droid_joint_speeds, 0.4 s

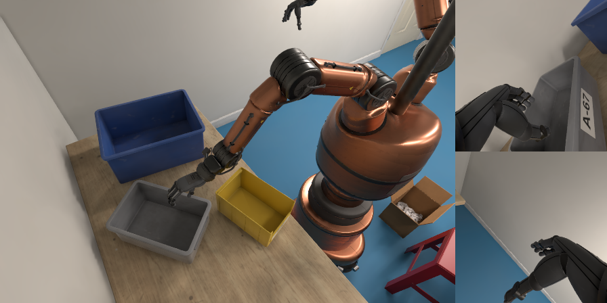R joints -26 34 5 95 119 -42 -113, 539 27 1253, 0 0 -100, 100 0 0, 81, tips 13 -10 103, 18 89 104, 3 90 105, -11 90 102. L joints 81 41 4 92 16 -33 -16, 153 792 1016, 3 35 -93, -6 -93 -36, 50, tips 13 -8 105, 17 -71 105, 3 -71 105, -10 -71 102. Torso joints 290. Camera -309 905 1759, 55 -35 -75, -54 -84 0

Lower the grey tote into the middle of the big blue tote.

[0.00, 0.00, 0.00, 0.00, 0.00, 0.00, 0.00, 0.00, 0.000, 0.000, 0.000, 0.000, 0.000, 0.000, 0.000, 0.000, 0.000, 0.000, 0.000, 0.000, 0.74, 0.06, 0.56, -0.03, -1.61, 0.14, 0.57, 0.38, 0.000, 0.000, 0.000, 0.000, 0.000, 0.000, 0.000, 0.000, 0.000, 0.000, 0.000, 0.000, 0.000]
